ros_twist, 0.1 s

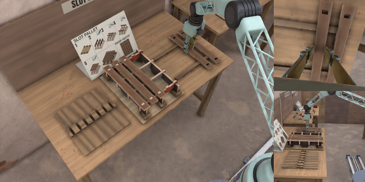R 924 -470 839, 0 0 -100, -2 -100 0, 44. Base. Camera 185 649 2171, 43 -37 -83, -64 -76 1

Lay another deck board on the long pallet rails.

twist: {linear: {x: 0.000, y: 0.000, z: 0.000}, angular: {x: 0.00, y: 0.00, z: 0.00}}
gripper: {position: 0.034}
cmd_vel: {linear: {x: 0.000, y: 0.000}, angular: {z: 0.00}}
